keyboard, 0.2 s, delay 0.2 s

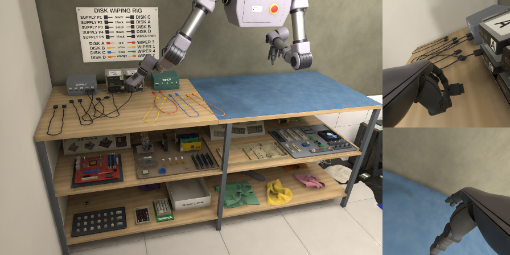R 559 548 2002, 0 100 0, 9 0 100, 96, tips 15 -12 123, 26 105 124, 5 106 125, -16 106 122, -40 102 103. L -339 695 1712, -9 98 15, 80 -1 60, 0, tips 16 -38 108, 21 -50 110, 5 -45 64, -12 -43 57, -28 -40 52. Base. Camera 736, 2 47 88, 100 -3 0

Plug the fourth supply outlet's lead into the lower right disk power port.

L> a6 f5 w23 i1 e1
